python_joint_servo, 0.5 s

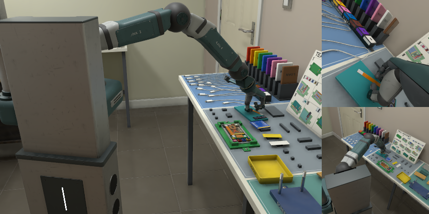R joints 54 70 66 8 2, 495 -572 8, 1 3 -100, 56 -83 -2, 8, tips 17 31 107, 18 64 108, 6 43 74. Torso joints 678. Base. Camera -832 -452 573, 90 20 -38, 21 -98 -3
arm.servo_j([0.944, 1.218, 1.144, 0.148, 0.040])
arm.gripper.move(0.008)
arm.move_thumb(0.017, 0.031, 0.107)
arm.move_index(0.018, 0.064, 0.108)
arm.move_middle(0.006, 0.043, 0.074)
torso.move(0.678)
base.move(0.000, 0.000, 0.000)

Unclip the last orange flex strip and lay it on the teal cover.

arm.servo_j([0.955, 1.110, 1.264, 0.136, 0.031])
arm.gripper.move(0.006)
arm.move_thumb(0.017, 0.031, 0.106)
arm.move_index(0.018, 0.063, 0.108)
arm.move_middle(0.006, 0.043, 0.075)
